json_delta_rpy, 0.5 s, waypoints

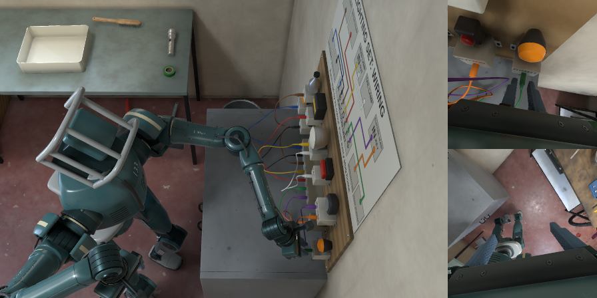R 323 -251 1339, 0 0 -100, 0 -100 0, 110. L 676 167 1022, 50 24 -83, 44 -90 1, 22. Base. Camera 671 -365 2421, -26 46 -85, 88 47 -1

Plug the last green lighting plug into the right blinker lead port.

{"right": {"position": {"x": -0.8, "y": -0.3, "z": 0.4}, "rotation": {"roll": 0.0, "pitch": -0.1, "yaw": 0.0}}, "left": {"position": {"x": -80.0, "y": -38.6, "z": 67.2}, "rotation": {"roll": -2.7, "pitch": 6.1, "yaw": 0.2}, "grip": 0.25}, "base": {"forward": -0.1, "left": 0.0, "turn_left": 0.0}}
